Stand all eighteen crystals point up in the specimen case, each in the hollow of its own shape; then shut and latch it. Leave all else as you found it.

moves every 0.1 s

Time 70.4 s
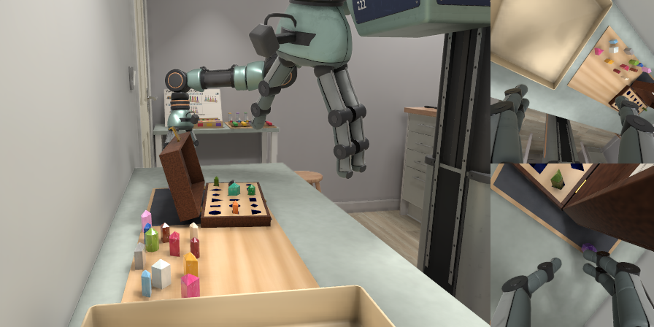C512 R448561553504599487433493426032t500475645i512524647m488524647e524492546 L514517364496597526436478573126t500575645i512426647m488426647e588490328

R486499495499481504500
R487500493499480504500
R489501493499481504500
R489501492499481504500
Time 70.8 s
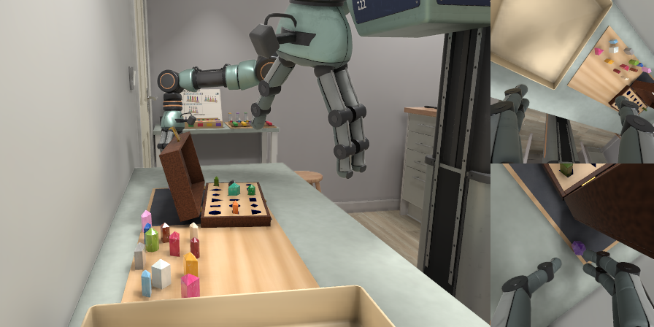C512 R442562550502599486460488409032t500475645i512524647m488524647e518491542 L514517364496597526436478573126t500575645i512426647m488426647e588490328

R491503491500481504500
R494506490500481505500
R496508490500482505500
R499509492500486504500
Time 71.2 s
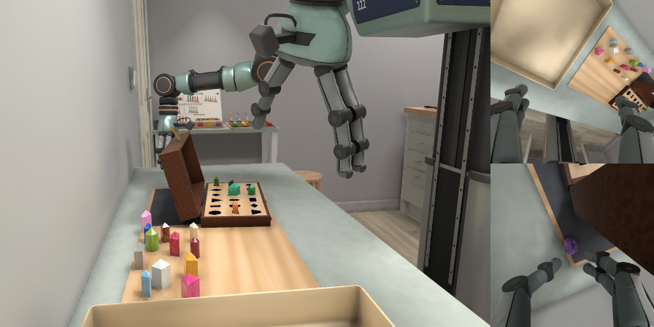C512 R439564547500599486485486402032t500475645i512524647m488524647e516491538 L514517364496597526436478573126t500575645i512426647m488426647e588490328

R501507495500491503500
R502504498500495501500
R501500499
hold
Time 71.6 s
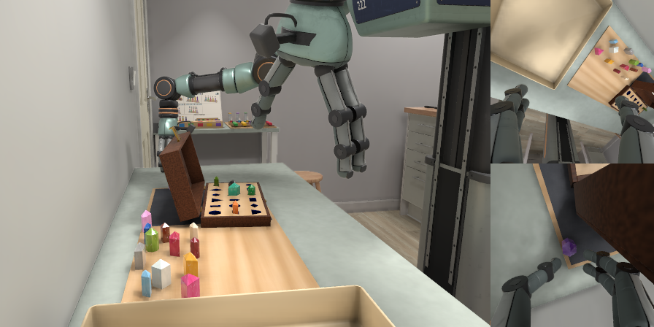C512 R439566545499599486494486401032t500475645i512524647m488524647e516492537 L514517364496597526436478573126t500575645i512426647m488426647e588490328

hold
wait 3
R502498500
hold
hold
